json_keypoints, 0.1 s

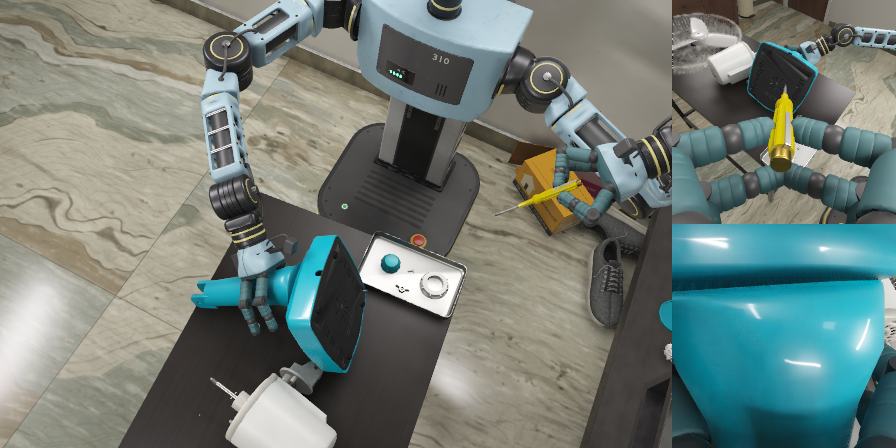R 696 -10 80, 50 67 -55, 81 -15 56, 83, tips 19 -50 131, 19 50 131, -19 53 132, -19 -50 131. L 426 313 349, 57 -67 -48, -74 -67 6, 6, tips 19 10 107, 19 -12 107, -19 -5 108, -19 5 108. Camera 1023 210 1157, -44 -17 -88, -46 89 5
{"right": {"points": [636.1, -90.8, 145.9, 653.7, -2.4, 51.3, 737.8, -17.5, 109.2], "thumb": [18.6, -49.8, 131.4], "index": [18.6, 49.6, 131.2], "middle": [-18.6, 53.5, 132.1], "ring": [-18.6, -50.1, 131.3]}, "left": {"points": [358.1, 393.9, 405.8, 417.0, 304.9, 349.5, 436.0, 322.1, 348.0], "thumb": [18.6, 10.0, 107.0], "index": [18.6, -11.8, 106.7], "middle": [-18.6, -4.5, 107.7], "ring": [-18.6, 4.5, 107.7]}}

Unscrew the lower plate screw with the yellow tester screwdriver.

{"right": {"points": [617.6, -116.8, 165.8, 635.4, -28.2, 71.5, 719.3, -43.4, 129.3], "thumb": [18.6, -50.0, 131.3], "index": [18.6, 49.5, 131.2], "middle": [-18.6, 51.4, 132.2], "ring": [-18.6, -50.0, 131.3]}, "left": {"points": [358.1, 393.9, 405.9, 419.1, 306.8, 349.4, 433.9, 320.2, 348.2], "thumb": [18.7, -3.0, 96.9], "index": [15.6, 7.1, 88.7], "middle": [-18.6, 15.4, 87.3], "ring": [-18.6, -15.4, 87.3]}}
